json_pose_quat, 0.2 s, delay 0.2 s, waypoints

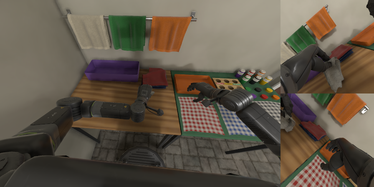R 449 -277 944, 24 9 -97, 91 33 26, 56, tips 15 11 124, 21 82 125, 4 82 125, -13 82 122, -27 85 109. L 467 -15 921, 59 -11 -80, -79 14 -60, 3, tips 16 -36 125, 22 -53 127, 5 -53 127, -13 -47 122, -27 -49 109. Base. Head 5 52. Camera 73 5 1419, 60 5 -80, 9 -100 0
{"right": {"position": [0.449, -0.277, 0.944], "rotation": [0.075, 0.570, 0.811, 0.108], "gripper": 0.056, "thumb": [0.015, 0.011, 0.124], "index": [0.021, 0.082, 0.125], "middle": [0.004, 0.082, 0.125], "ring": [-0.013, 0.082, 0.122], "little": [-0.027, 0.085, 0.109]}, "left": {"position": [0.467, -0.015, 0.921], "rotation": [0.203, -0.610, 0.727, -0.244], "gripper": 0.003, "thumb": [0.016, -0.036, 0.125], "index": [0.022, -0.053, 0.127], "middle": [0.005, -0.053, 0.127], "ring": [-0.013, -0.047, 0.122], "little": [-0.027, -0.049, 0.109]}, "base": [0.000, 0.000, 0.000], "head": [0.087, 0.906]}

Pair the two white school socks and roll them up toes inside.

{"right": {"position": [0.449, -0.278, 0.943], "gripper": 0.057, "index": [0.021, 0.081, 0.126], "middle": [0.004, 0.082, 0.126], "ring": [-0.013, 0.083, 0.122]}, "left": {"position": [0.450, -0.015, 0.908], "rotation": [0.224, -0.584, 0.728, -0.281], "gripper": 0.000, "thumb": [0.019, -0.075, 0.106], "index": [0.019, -0.029, 0.116], "middle": [0.005, -0.042, 0.120], "ring": [-0.012, -0.048, 0.122]}, "base": [-0.001, 0.000, -0.001]}
